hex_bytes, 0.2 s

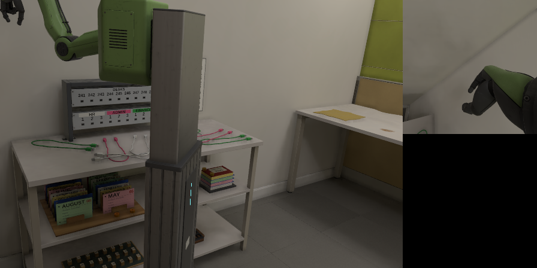R -751 28 1453, -15 95 28, -98 -18 8, 17, tips 15 24 124, 15 69 125, 6 43 74, -10 40 66. Base. Camera 1352, 2 30 95, 100 -7 0

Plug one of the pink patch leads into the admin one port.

75165E9EA80A777883D32800800800800800800800800800800800800800800800
